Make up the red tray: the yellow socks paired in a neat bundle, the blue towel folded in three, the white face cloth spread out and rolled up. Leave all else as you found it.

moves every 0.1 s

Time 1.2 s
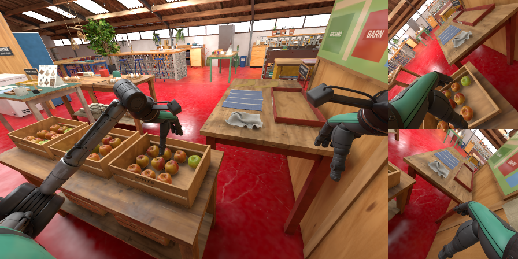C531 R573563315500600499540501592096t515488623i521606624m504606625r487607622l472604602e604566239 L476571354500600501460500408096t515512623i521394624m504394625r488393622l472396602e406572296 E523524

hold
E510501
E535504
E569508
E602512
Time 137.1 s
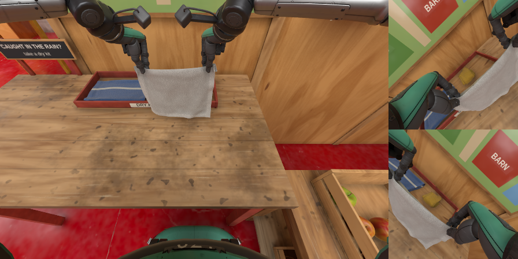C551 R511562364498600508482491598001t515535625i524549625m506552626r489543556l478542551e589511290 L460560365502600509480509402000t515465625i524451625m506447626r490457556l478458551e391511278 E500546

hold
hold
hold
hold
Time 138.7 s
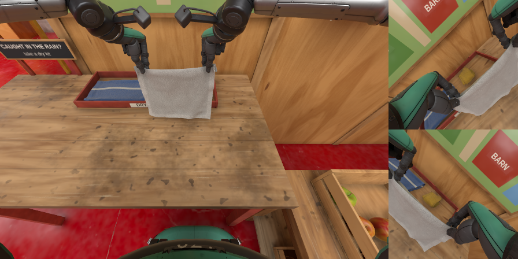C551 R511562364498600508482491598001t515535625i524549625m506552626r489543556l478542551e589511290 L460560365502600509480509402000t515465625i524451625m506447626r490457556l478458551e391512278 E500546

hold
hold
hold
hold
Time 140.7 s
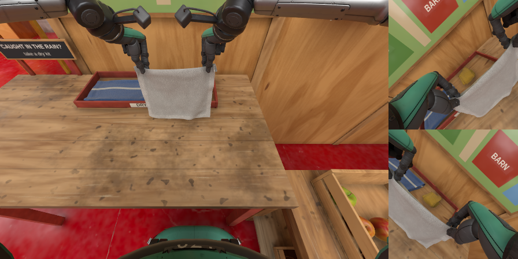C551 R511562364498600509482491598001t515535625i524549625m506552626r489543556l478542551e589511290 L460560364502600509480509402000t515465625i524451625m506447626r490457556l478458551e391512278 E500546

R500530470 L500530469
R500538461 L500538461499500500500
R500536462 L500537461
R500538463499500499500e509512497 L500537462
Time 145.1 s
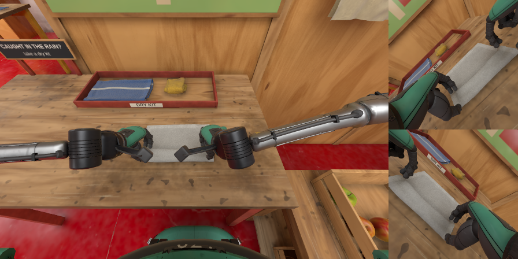C551 R510606313499600504482496598034t515522625i524571625m506571625r490540566l478539559e596530288 L459605313501600504480504402034t515478624i524429626m506429625r490460566l478461560e376532259 E500546

hold
L500499500
hold
hold
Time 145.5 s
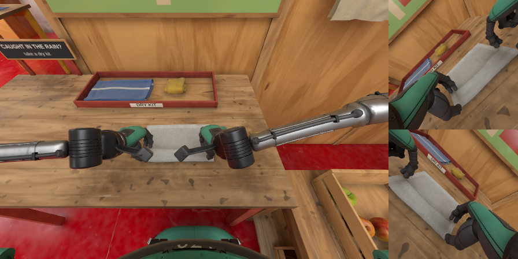C551 R510606313499600504482496598034t515522625i524571625m506571625r490540566l478539559e596530288 L459604313501600504480504402034t515478624i524429626m506429625r490460566l478461560e376532259 E500546

hold
R498516498506500501500i500501500m500501500e495509504 L501516497506499499500t500501500i500499500m500499500
R497532495511499502500 L503531494511499498500
R498535495513499502500 L503535494513499497500
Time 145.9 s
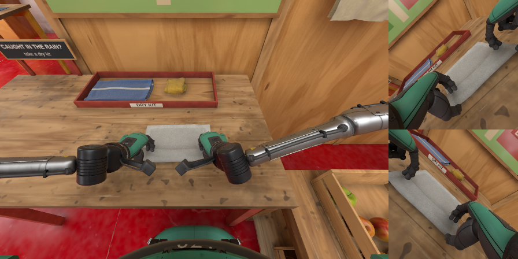C551 R509614312498599513481487597035t515522625i524572625m506572625r490540566l478539559e594534290 L460612313503599513481513403035t515478624i524428626m506428625r490460566l478461560e377535260 E500546

R499526499512500502500 L501526497512500498500e501521498
R500514500508500502500 L500514499
L500505499503500499500
Rt501499500
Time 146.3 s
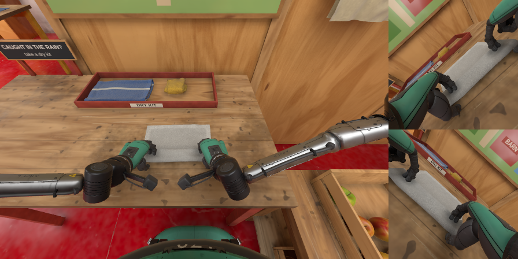C551 R509618313495597523481477595033t514524624i524572625m506572625r490540566l478539559e593541290 L460617313505597522482523404034t514477624i524428626m506428625r490460566l478461560e377541260 E500546

Rt501502500i500498500m500497500 L499503501500500500500t501498500i500504500m500503500
Rt501504500i500496500m500495500 Lt501496501i500506500m500505500
Rt501503500i500496500m500495500 Li500506500m500505500
Rt501503500i500495500m500495500 Lt501496500i500507500m500505500
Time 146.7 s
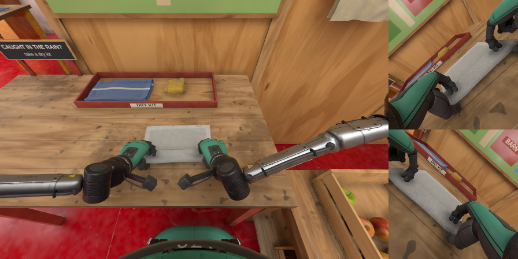C551 R509619312495597522481477595027t515526624i524569625m506568625r490540566l478539559e593541290 L460617313505597522482523404027t515474625i524433626m506432625r490460566l478461560e377540260 E500546

Rt500503501i500495500m500495500 Lt501495500i500507500m500505500
Ri500495500m500495500 Lt500495500i500507500m500505500
Rt500503501i500495500m500494500 Lt500495500i500508499m500505500
Rt500505500i500494500m500494500 L500502500t500495500i500509499m500505500
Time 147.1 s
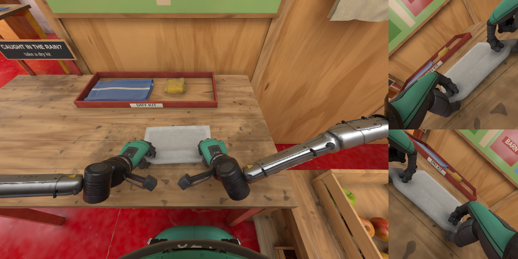C551 R509618312495597523481477595019t515529625i524564626m507563626r490540566l478539559e593541290 L460617313505597523482523405016t515469625i524439626m507437626r490460566l478461560e377541260 E500546

Rt500506500i500494500m500494500 Lt500495500i499509499m500506500
Rt500506499i500493499m500493499 Lt500495500i499508499m500506500
Rt500506499i500493499m500493499 Lt500494500i499503499m500506500
Rt500505500i500493499m500493499 Lt500494499m500507499
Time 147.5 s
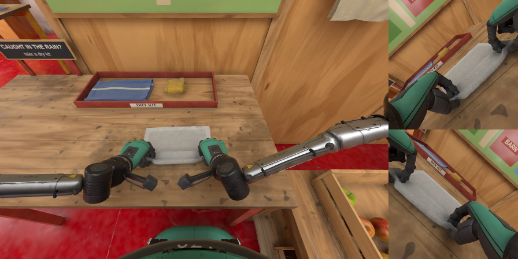C551 R509618313495597523481476595007t515536624i524558626m507558626r490540566l478539559e593541290 L460617313505597523482524405007t516465625i524444626m507442626r490460566l478461560e377541260 E500546

Ri499494499m499498499 Lt499493499m500505499
Rt500505500i499493500 Lt499493499m499502499
Rt500507499i499497499
Rt500508500i499499499 Lt500493500
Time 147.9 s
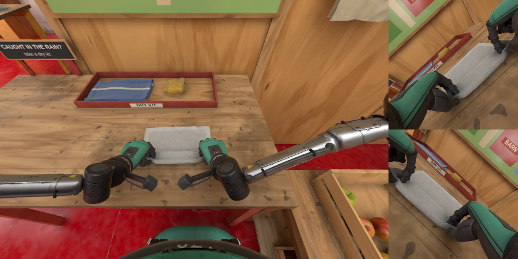C551 R509618313495597523481476595005t515538625i524556627m506558626r490540566l478539559e593541290 L460617313505597523482524405005t515462625i524442626m506441626r490460566l478461560e377541260 E500546

Rt500507499i499496498m500499499 Lt501482493i498510496m499511495r500500499l500500499
Rt502519492i497486496m500491496r500500498l501500499 Lt504468484i496518493m499518491r500500497l501500497
Rt504533483i495477492m499483492r500500497l501500497 Lt506458473i495524489m498524487
Rt506543473i493472487m498478488r500500497 Lr500500497l501499497
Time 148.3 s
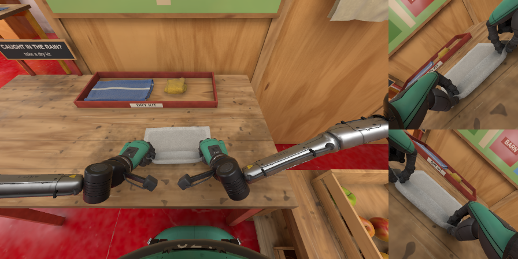C551 R509618313495597523481476595002t515539625i524554627m507558625r490540564l479539557e593541290 L460617313505597523482524405000t515458625i523444626m508444625r490460563l479461557e377541260 E500546

Rr500500497l501500497 Lt506460475m496521488r500500497l501499497
Rr500500497l501501497 Lr500500497
Ri493475488r500500497 Lt506459475i496523489r500500497l500500498
Rr500500497l500500498 Lm497521488r500500497l500500498
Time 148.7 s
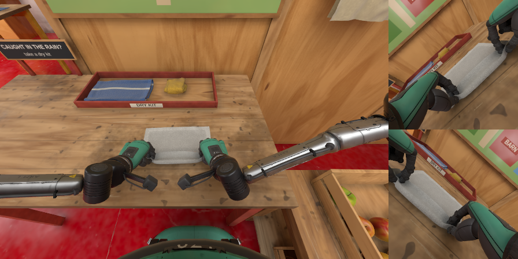C551 R509618313495597523481476595001t515539625i524553627m507558625r490540560l479540554e593541290 L460617313505597523482524405000t515458624i523444626m507445625r490460560l479460554e377541260 E500546

Rr500501497l500500498 Ll500500498
R501502501497500499500t506544474m497479489 L498501501498500501500r500499498l500499498
R501491509491500498500r500501498l500501498 L498491510491500502500
R501481519484500497500r500501498e504471500 L498480520484500503500
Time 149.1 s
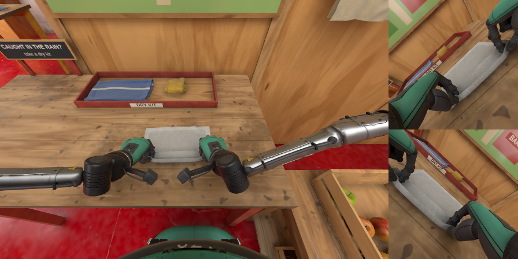C551 R509616315497599516481484597001t516539625i524553626m508557625r490541558l479540552e593539290 L460615315503599516481516403000t515458624i523444626m507445625r491459557l479459552e377539261 E500546

R500479526480500497500i492475488l500501499 L499479526480500503500r499499499l500499499
R499485527479500497500m497479489r499501499l500501499 L500486527479500502500i496523489m497521488
R499494526479499498500r499501499 L500495527479500501500r499499499
R500500528479499500500t506546473l500501500 L500501528480500501500r500498499
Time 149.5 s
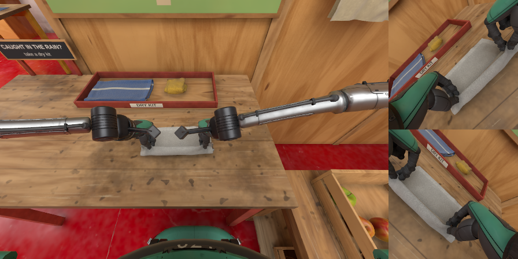C551 R509613324501599487480513597000t515538626i525551626m506556625r490542556l478541551e593529291 L460611325500599486481486403000t515458624i523445626m507445625r490458556l478458551e382532269 E500546

R500507531479499501500m499479488r500501499 L499508530480501500500
R500510531481499500500 L500511529481501499500i495523489
R499507514488499500500 L500508513488500499500
R500502495495500501500t506546473e498498501 L500503495e502497503
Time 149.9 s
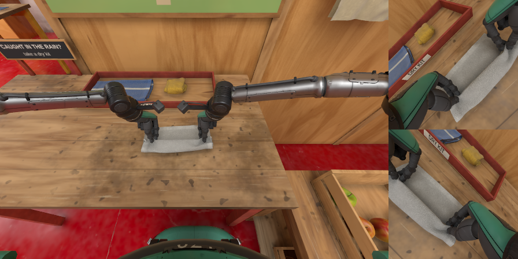C552 R509616331501594465479534592000t515538626i525550626m505555625r490543556l478542551e587530293 L460614331500594465480466408000t516458624i525447625m507446625r490457556l478458551e389531278 E500546

R500498490t504537481i494484492m500485492r500499502l500499501e502496499 Lt504468483i495516492m498515491r500501502l500501501
Rt501519493i497494497m501492497r500498507l501499503 L499498495t501487494i497506497m499507496r500501504l501502505
R500498501t500499498i500509500m502503500r500498506l501497506 L499499500t500506500i499495500m500495500r500503507
R500500503t500502498i499503499m502499500l501498507 L499501502t500503500i500499500m501499500r500502507l501501507
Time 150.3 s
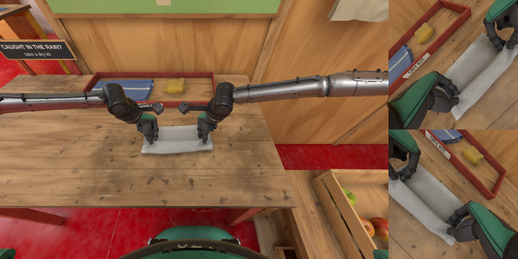C551 R509615330500594465480534592004t515537625i525556626m506557625r490541562l479539556e588529293 L460613330501594465480466408003t516461624i524443625m506444625r490460562l479460555e389530279 E500546

R500499503t500496499i499507499m501505501r500500502 L500500503t499509500i500494500m500493500r500501505
R500499502t499498500i498504499m500503501r500500502 Lt499506500i500497500m500497500r500500502
Rt499492499i499509499m500509500r500500502l500500501 L500498501t500509500i500492500m500492500r500500502l500500501
R500499501t500497500i500502500m500503500r500500502 L500499501t500502500i500498500m500498500r500500501
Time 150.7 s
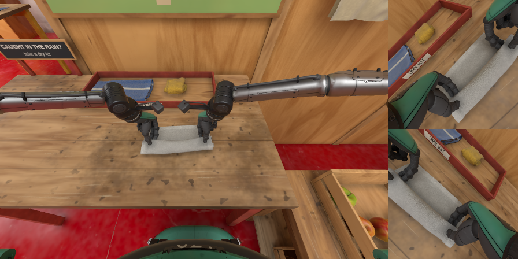C551 R509615331500594465480534592016t515532624i523563625m507563625r490541564l479539559e588529293 L460613331500594465480466408017t515470624i524438625m506438625r490460566l479461559e389530279 E500546

R499499502t500493500i501506501m500506500r500500502 L500499502t500506500i500494500m500493500
R500498502501500500500t500496501i501503501m500503500 L500498502501500500500t500502500i500498500m500498500
R500491501507500499500t500492500i500507500m500507499 L500491502507500501500t500507500i500492500m500493500
R501484500514501499500t500498500i500501500m500502500 L500484500514500501500t500502500i500498500m500498500
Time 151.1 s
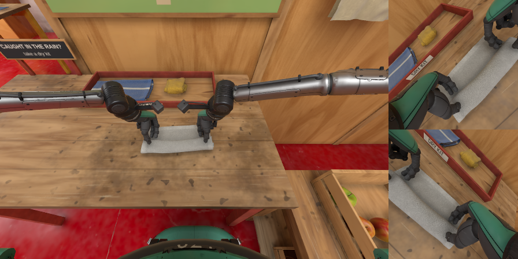C551 R509613332500596471480528594028t515525624i524568625m507568625r490541566l478539559e588528293 L460611332500596471480472406027t515474624i524432625m506432625r490460566l479461559e388529278 E500546

R500482495518501500500t500495500i500505500m500505500 L500482495518500500500t500506500i500494500m500494500
R501486489518501501500 L500486489518499499500
R500491483518500501500 L500492483518499499500
R501496479518500501500e509503495 L500496479518500499500
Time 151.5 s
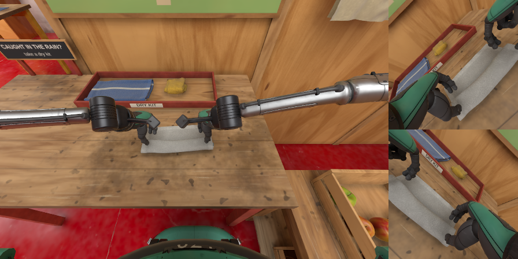C551 R509608328499600497480502598035t514522624i524572626m507572625r490541566l478539559e593526290 L460606328501600497481498402036t515479624i524428625m506428625r490460566l479461559e382530270 E500546

R500499476518500502500e505506497 L500498476518500498500
R500498477517500502500 L501498476517500498500
R500499484511500502500 L501498484511500499500
R500500494
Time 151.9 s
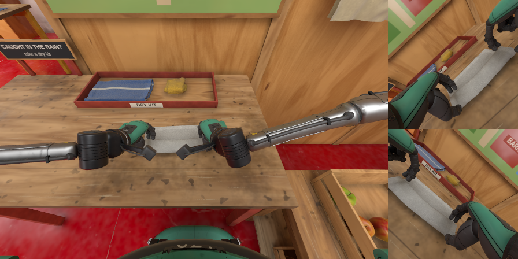C551 R509607321496598517481482597035t514522624i524572626m507572625r490541566l478539559e595529290 L460605322504598517482517403036t515479624i524428625m506428625r490460566l479461559e377534261 E500546

hold
L500501502500500500500
hold
hold
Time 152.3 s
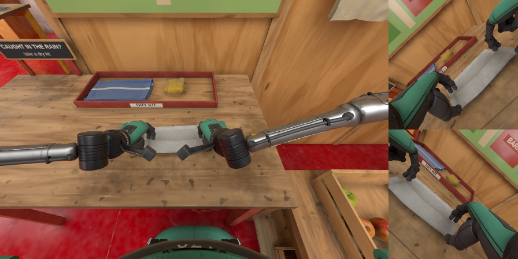C551 R509607321496599517481483597035t514522624i524572626m507572625r490541566l478539559e595529289 L460605322504598517482517403036t515479624i524428625m506428625r490460566l479461559e377535261 E500546

hold
hold
hold
R500499501
hold
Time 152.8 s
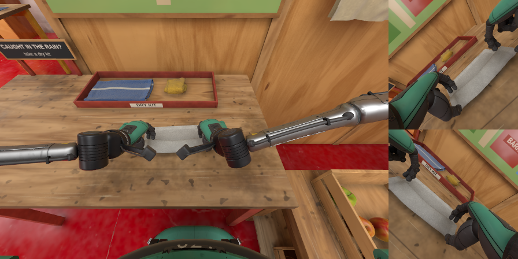C551 R509607321496599517481483597035t514522624i524572626m507572625r490541566l478539559e595529289 L460605322503598517482517403036t515479624i524428625m506428625r490460566l479461559e377535261 E500546

hold
hold
R500510505504497500500 L500510499503497500500
R500521509507494501500 L500520498506494499500
R501524507505494501500 L500524498505494499500e507512511
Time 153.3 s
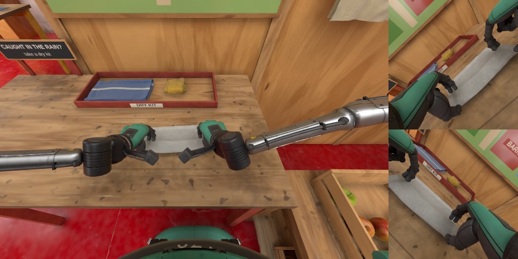C551 R509611324495598521477478595035t514522624i524572626m507572625r490541566l478539559e595532289 L460609322503598521486521403036t515479624i524428625m506428625r490460566l479461559e378537263 E500546

R501520504503496501500 L500520500503496500500
R500517503 L500517501
R500516502e494506503 L500515501
R500510501e496503502 L499510501
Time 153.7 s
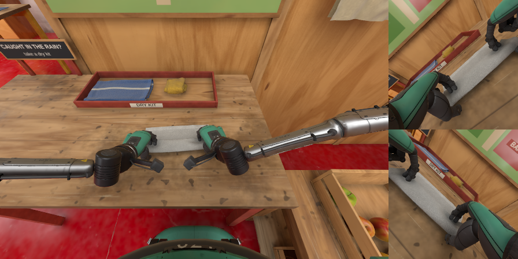C551 R509618325493597524474475593035t514522624i524572625m507572625r490541566l478539559e594536289 L460617322503597524489524404036t515479624i524428625m506428625r490460566l479461559e380540266 E500546

hold
Rt501505500i500495500m500495500 Lt500495500i500505500m500504500
L500503501500500500500
Ri500494500m500495500 Li500506500m500504500
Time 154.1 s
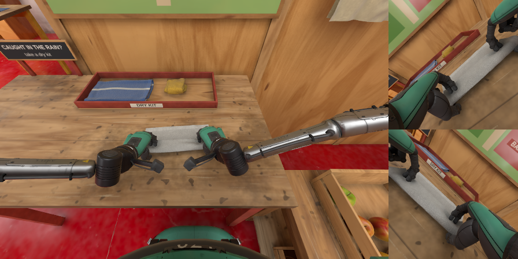C551 R509619325493597524474476593028t514526624i524569626m507569625r490541566l478539559e594536290 L460617323503597524489524404031t514475624i524430626m506430625r490460566l479461559e380540267 E500546

Rt501503500i500494500m499495500 Lt501496500i500506499m500504500
Rt501503501i500494500m499495500 Li499506499m500504500
Ri500493500m500495500 Lt500497500i499506499m500504500
Rt501504500i500493499m500494499 Lt500497500i499505500m500504500
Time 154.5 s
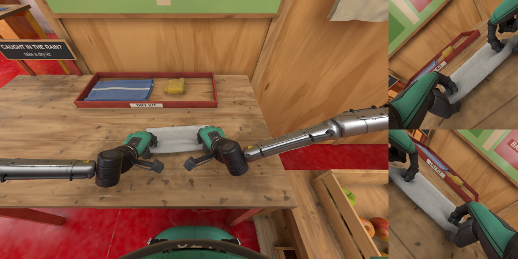C551 R509619325493597524474475593019t515529625i524564626m506564626r490541566l478539559e594536290 L460617323503597525489525404023t515472624i524434625m506433625r490460566l479461559e381541266 E500546

Rt500505500i499492500m500494500 Lt500497500i500505500m500504500
Rt500506500i499492500m500494500 Lt500497500i500506500m500505500
Ri499492499m500494500 Lt500497500i500507499
Rt500507499i499495498m500493499 Lt500496500i499507499m500505500
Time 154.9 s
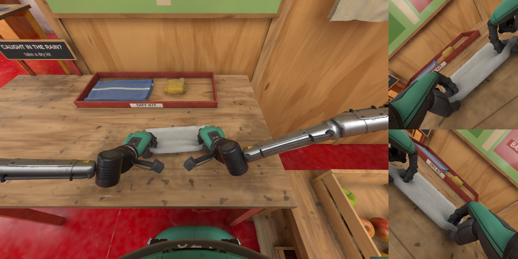C551 R509619325493597524474475593013t515532625i524559627m507560627r490541566l478539559e594537290 L460617323503597525489525404017t515469624i524437626m507436625r490460566l479461559e381541266 E500546

Rt500503499m500492499 Lt500496500i499504499m500505500
Rt501512497i498491498m499494497 Lt500495500i499502499m500506500
Rt502528489i497483494m499487492r500500498l500501498 Lt500495499m500501499
Rt504541479i495476489m498480487r500500497l501500497 Lt500494499
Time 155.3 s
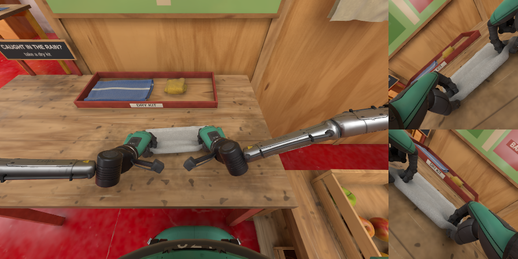C551 R509619325493597524474475593007t516535625i524557627m507557626r490541565l478539559e594537290 L460617323503597525489525404014t516467625i524438626m507438626r490460566l479461559e381541266 E500546

Rt505543476i494475488m498479487l501501497 Lt499493500i500501500
Rr500500497l501501497
Rt505541477r500500497 L499503499t500493499m500501500
Ri494475488m498479488l500500498 Li499503499
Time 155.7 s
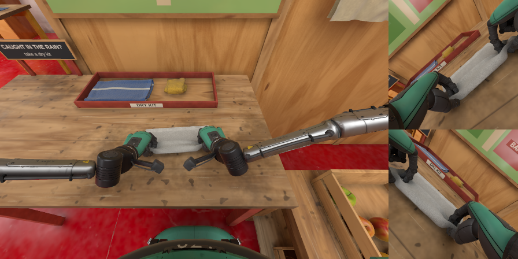C551 R509619325493597524474475593005t516537624i524556626m507557625r490541561l479540555e594537290 L460617323503597525489525404013t515464626i524437626m507436626r490460566l479461559e381541266 E500546

Rr500500497l500500498 Lt501478492i498511497m499509497r500500499l500500499
Rl500500498 Lt504464483i497519493m499517493r500500497l500500497
Rr500501497l500501498 Lt505457474i496524490m498522489
Rl500501498 Lt505462476r500500497
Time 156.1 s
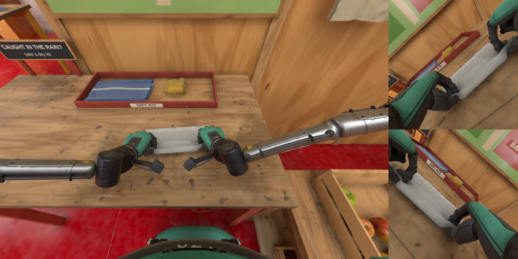C551 R508619325493597524474475593005t516537624i524556626m506557626r490541558l479540553e594537290 L460617323503597525489525404001t516456624i525440625m505439625r490460563l479461557e381541266 E500546

Rm498478488 Lr500500497l501499498
Rr500501499l500501499 Li495521491m504515492l501499498
Lm505514493r500500497l501499498
Rt505542476i493474488r499501499 Ll500500498
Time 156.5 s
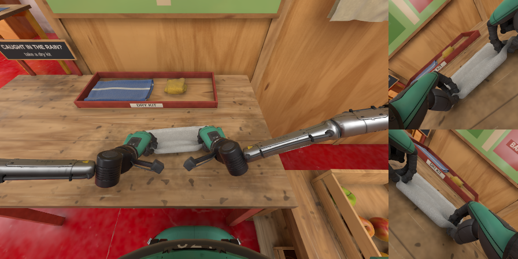C551 R509619326493597524474475593005t517537624i525556626m507557626r490542557l478542551e594537290 L460617323503597525489525404000t518455623i526439625m503443623r490460560l479460555e381541266 E500546

Rr499501499 Lt503463476m502515492r500499497l500500498
Rm498478487 Ll500500498
Ll500499498
R501498503496501499500 L499498504496500501500r499499498
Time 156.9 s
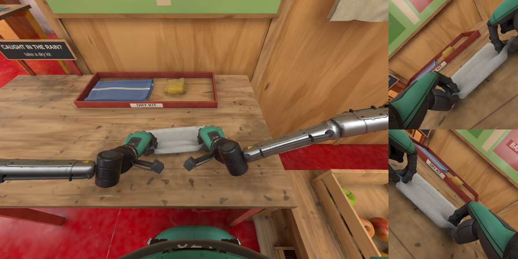C551 R509619326493597524474475593005t517536624i525555627m506556626r490543556l478542551e594537290 L460617323503597525489525404000t518455623i526439625m505443623r490459557l479459552e381540266 E500546

R500486511490501497500 L498487512490500501500l500499499
R500478518485500496500 L497480519485500501500r500499499
R498479521483499496500 L498480522483500501500r500498499
R498486521483500496500e488474506 L499486521483500501500
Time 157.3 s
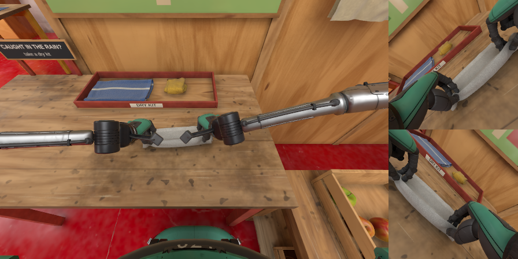C551 R508612331498600504473496596004t516535625i525554626m506555625r490543556l478542551e593528291 L459610329501600504488504401000t519455623i526440625m505443623r490457556l478458551e381534268 E500546

R497492522484500497500e483480508 L498493521483500501500t503462476
R498497522484500498500t505544475 L498498521483500500500e513487519
R498503523483499498500 L498503522483500499500e515490520
R498506525483499499500 L498507525483500498500i494522490e517494521
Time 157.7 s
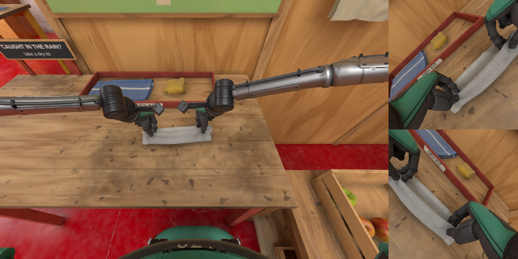C551 R508611340502598480473520594004t516535625i525553626m506554624r490543556l478542551e586522294 L459610337501598480488480403000t518455623i526440625m505444623r490457556l478458551e387529276 E500546

R498511528484499499500 L497511527483501498500e521500523
R499510521487500499500 L498510520487501499500e517502518
R500506503492500499500 L499505503493500499500e507501507
R502503490t504543478i493478489m499482490 L500503490t503465479i498522491m501513494r500500501
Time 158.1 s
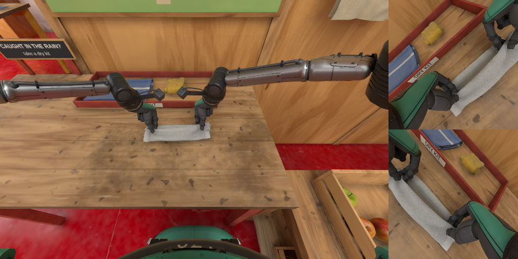C552 R507615344503593465473535590004t516534625i525553626m506553624r490543556l478542551e579526297 L459613341503594465486465407000t518455623i522439625m505444623r490457556l478458551e393529282 E500546

Rt502530488i496487494m500490495r500499504l501498502 L500499491t501480490i499516495m501508498r500502503l500500501
R501499497t500510497i498500499m500501500r500498508l501498506 L499500497t498502499i501505499m501500501r500501505l501502506
R500500501t499500499i499508500m500507501r500499506 L499500502t496511501i500501500m500496502r500502505l501502507
R500500503t498502499i499504499m499505501l500499503 Lt495511500m501495502r500501504
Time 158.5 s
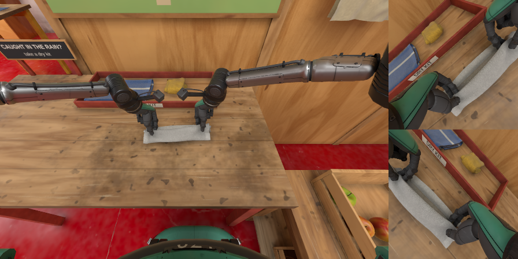C551 R507614344503594465473534590011t516533625i524559626m506558625r490541563l479540556e579525297 L459613341503594465487466407007t517463624i524440626m506442624r490459561l479460557e392529282 E500546

R500500502t498497499i499507499m500508501r500500502l500500502 L500499502t495512500i500496500m501492502r500500502l500501504
R500499501t498499499i499504499m500505500 Lt497509500m500496501r500500502l500500502
R500499501t499494499i499508499m500508500r500500502l500500502 L500498501t499507500i500493499m500495500r500500502l500500501
R499499502t500497500i500503500m500503500r500500502 L500499502t501502501i500496500r500500502
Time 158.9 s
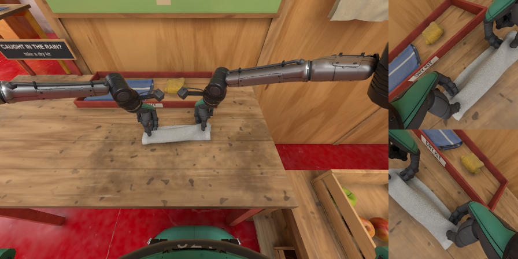C551 R507614345503594465473534590022t514530624i523566625m506566625r490541565l478540558e579525297 L459612341503594465487466407023t514474624i524435625m506436625r490459564l479461560e393529283 E500546

R499499502t500494500i501504500m500504500 Lt501502500i500495500m500495500r500500502
R500495502504500500500t501495501i501503501m500503500r500499501l501500501 L500496502503500501500t501502500i500496500m500495500
R501488501511500501500t500495500i500504500m500504499 L499488501510500501500t501504500i500496500m500495500r500501501
R501483498516501502500t500496500i500503500m500503500 L500483498516499501500i500497500
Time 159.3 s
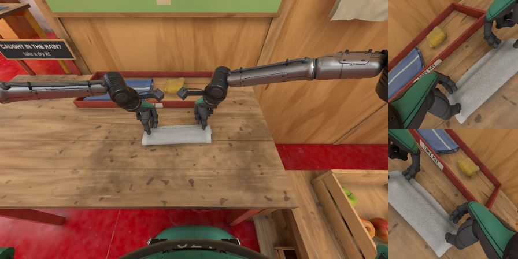C551 R508611346502597474473525593031t515524624i524570625m506570625r490540566l479539559e581524296 L458609342502596474487474404032t515476624i524430625m506430625r490460566l479461560e392528281 E500546

R500483492518501502500t500497500i500503500m500503500 L501483492518499501500t500503500i500497500m500497500
R501487485518501502500 L502488486518500501500
R502493479518500502500i500501500m500501500e518496491 L502493480518500501500t500501500i500499500m500499500
R503497475518500503500e518501491 L502497475518500500500
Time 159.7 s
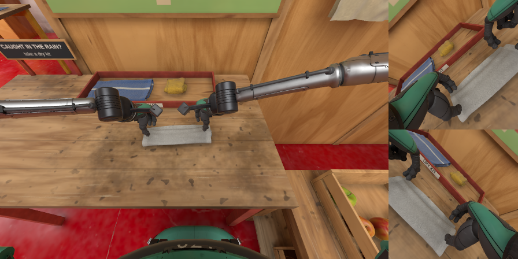C551 R508607340499600500473499596036t515522624i524572625m506572625r490540566l479539559e588520293 L459605337501600500488500401036t515478624i524428625m507428625r490460566l479461560e385529274 E500546

R503499473517500503500 L502498473518500500500
R502498477514500503500 L502498477515500499500
R501500487508500502500 L502499487509500499500
L500500497503500500500
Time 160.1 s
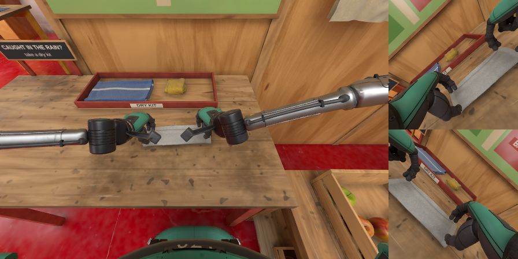C551 R508606334495598517474482595036t515521625i524572625m506572625r490540566l479539559e593524291 L459604331503598518489518402036t515479624i524428625m507428625r490460566l479461560e380533267 E500546

hold
hold
hold
R502509494506501501500t500498500i500502500m500502500 L501509496506501500500t500502500i500498500m500498500
